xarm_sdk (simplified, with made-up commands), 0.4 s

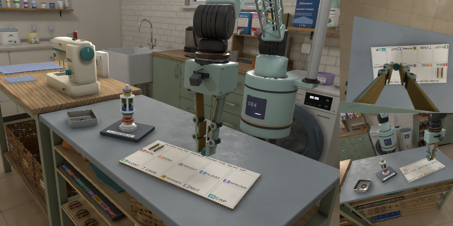R 945 348 114, 1 2 -100, 5 -100 -2, 24. Camera 1529 843 477, -63 -70 -33, -75 66 3
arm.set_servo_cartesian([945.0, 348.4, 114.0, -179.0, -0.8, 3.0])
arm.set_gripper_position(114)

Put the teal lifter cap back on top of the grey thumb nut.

arm.set_servo_cartesian([941.0, 253.8, 152.5, -179.9, -0.1, 2.6])
arm.set_gripper_position(6)
